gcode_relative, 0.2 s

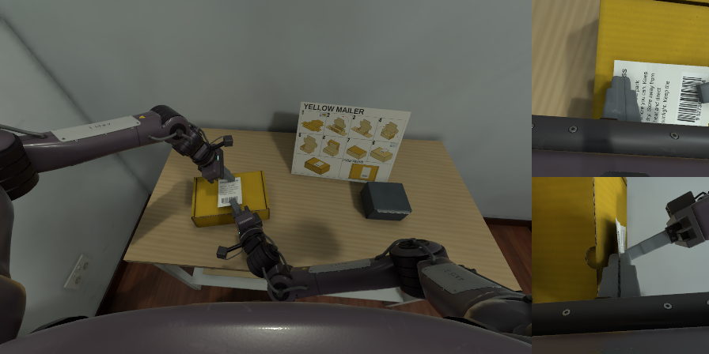R 456 102 95, 87 45 -21, 18 10 98, 1. L 552 120 96, 6 -43 -90, -99 -14 0, 0. Base. Head 0 54. Camera 127 2 700, 58 0 -81, 0 -100 0

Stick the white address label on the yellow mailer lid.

T1 G91 G1 X-2.9 Y-2.2 Z1.0 A0.0 B0.0 C0.0 S6.1
T2 G91 G1 X0.2 Y-0.4 Z-2.1
